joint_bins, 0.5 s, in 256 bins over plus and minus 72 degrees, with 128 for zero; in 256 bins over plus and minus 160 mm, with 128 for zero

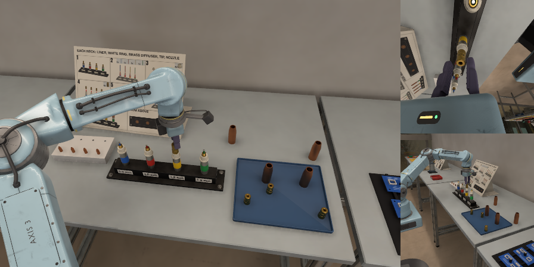R joints -39 63 -91 97 29 105 158, 566 -62 168, 1 -2 -100, -93 -36 0, 27. Torso joints 505. Base. Camera 48 -173 717, 71 6 -70, 6 -100 -3

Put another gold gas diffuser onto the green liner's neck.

146 109 147 128 121 105 71 108 128 128 128 128
